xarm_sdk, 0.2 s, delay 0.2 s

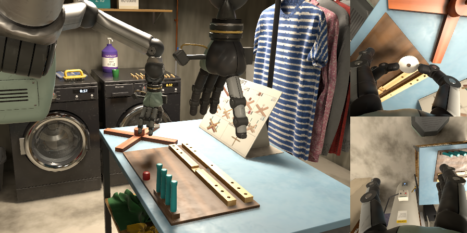R 415 -336 379, 0 0 -100, 0 100 0, 126, tips 0 -75 145, 23 74 147, 0 74 147, -23 74 147. L 535 408 114, 0 0 -100, 70 71 0, 37, tips 0 28 129, 23 -78 144, 0 -26 131, -23 -78 145. Base. Camera 82 -922 580, 36 89 -29, 93 -37 2
right.set_servo_cartesian([414.8, -336.3, 378.9, 179.9, -0.1, 180.0])
right.set_gripper_position(850)
right.move_thumb(0.0, -75.3, 145.1)
right.move_index(23.0, 73.6, 146.7)
right.move_middle(0.0, 73.6, 146.7)
right.move_ring(-23.0, 73.6, 146.7)
left.set_servo_cartesian([534.8, 407.8, 114.4, -179.9, -0.2, 135.4])
left.set_gripper_position(247)
left.move_thumb(0.0, 28.2, 129.1)
left.move_index(23.0, -78.4, 144.5)
left.move_middle(0.0, -26.2, 130.6)
left.move_ring(-23.0, -78.3, 144.7)
base.move(0.0, 0.0, 0.0)

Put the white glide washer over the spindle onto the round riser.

right.set_servo_cartesian([414.9, -336.0, 379.0, 180.0, -0.1, 180.0])
left.set_servo_cartesian([531.3, 509.6, 110.0, -180.1, -0.4, 135.5])
left.set_gripper_position(146)
left.move_thumb(0.0, 20.5, 126.0)
left.move_middle(0.0, -15.0, 126.4)
left.move_ring(-23.0, -78.1, 144.7)
base.move(0.0, -0.1, 0.0)
